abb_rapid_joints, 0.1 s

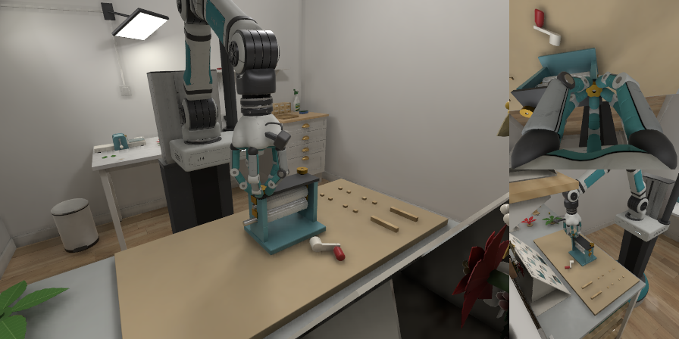R joints 7 20 99 0 60 146, 588 -60 162, 0 0 -100, -88 -47 0, 20, tips 0 -18 146, 17 -5 146, 11 15 146, -10 14 146, -18 -5 146. Torso joints 656. Base. Camera 1000 -302 373, -82 46 -34, 50 86 -6
MoveAbsJ [6.6,20.3,99.4,-0.1,60.1,145.6], vmax, fine, tool0;
g_MoveTo 19.9;
Set_thumb [0.0,-17.7,146.3];
Set_index [17.1,-5.5,146.0];
Set_middle [11.1,14.7,145.8];
Set_ring [-10.3,14.5,145.5];
Set_little [-17.8,-5.5,146.2];
Set_torso [656.5];
Set_base [0.0,0.0,0.0];

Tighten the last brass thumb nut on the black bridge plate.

MoveAbsJ [6.5,20.4,99.3,-0.1,60.2,166.6], vmax, fine, tool0;
g_MoveTo 5.1;
Set_thumb [0.0,-4.5,138.4];
Set_index [0.2,-3.2,137.0];
Set_middle [-1.6,2.6,135.8];
Set_ring [-0.8,1.2,135.7];
Set_little [0.1,-1.0,136.2];
Set_base [0.0,-0.1,0.0];
